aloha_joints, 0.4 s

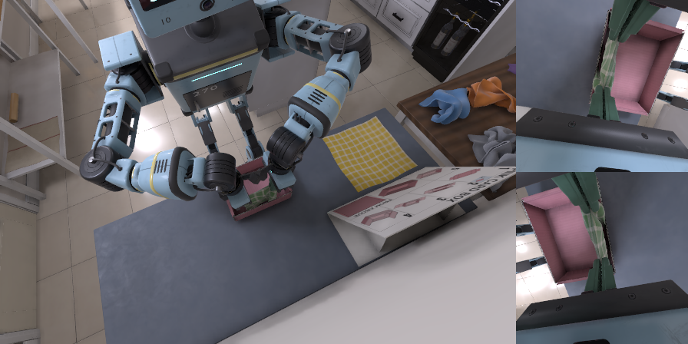R joints 117 26 -80 91 93 -90 -25, 537 -74 140, -1 17 -99, 100 1 -1, 3. L joints 137 16 -110 86 113 -69 -27, 540 21 139, 0 -17 -99, -100 0 0, 2. Torso joints 377. Base. Camera 807 -101 819, -44 13 -89, 40 92 -6
[2.399, 0.279, -1.915, 1.494, 1.980, -1.203, -0.472, 0.02, 2.036, 0.453, -1.398, 1.586, 1.616, -1.574, -0.443, 0.03, 0.377, 0.000, 0.000, 0.000]

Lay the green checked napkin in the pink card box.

[2.379, 0.302, -1.936, 1.596, 1.923, -1.145, -0.394, 0.01, 1.991, 0.488, -1.416, 1.686, 1.578, -1.535, -0.384, 0.01, 0.378, 0.000, 0.000, 0.000]
